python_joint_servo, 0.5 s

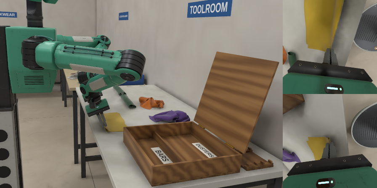R joints 89 32 -127 140 40 -77 32, 368 -137 887, 34 -1 -94, -94 2 -34, 2. L joints 92 28 -129 139 -139 74 32, 370 120 890, 34 -1 -94, -94 2 -34, 2. Torso joints 695. Base. Camera 175 -1433 1378, 28 93 -24, 96 -28 4
right.servo_j([1.551, 0.562, -2.224, 2.440, 0.698, -1.348, 0.550])
right.gripper.move(0.002)
left.servo_j([1.604, 0.490, -2.254, 2.424, -2.418, 1.294, 0.563])
left.gripper.move(0.002)
torso.move(0.695)
base.move(0.000, 0.000, 0.000)

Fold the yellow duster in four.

right.servo_j([1.435, 0.543, -2.240, 2.459, 0.512, -1.479, 0.614])
right.gripper.move(0.000)
left.servo_j([1.520, 0.453, -2.300, 2.447, -2.597, 1.409, 0.665])
left.gripper.move(0.001)
